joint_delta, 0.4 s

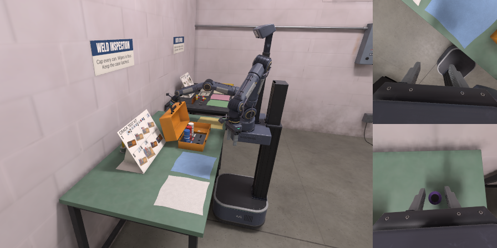R joints 0 81 -30 30 21 37 -19, 805 -250 74, 54 4 -84, 7 -100 0, 44. L joints 26 -8 -42 119 -17 49 -28, 140 498 213, 0 0 -100, 52 -85 0, 66. Torso joints 569. Base. Camera 148 1643 804, 21 -89 -40, -97 -24 2

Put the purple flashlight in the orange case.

R504509499484499506504497 L500500500500500500500501
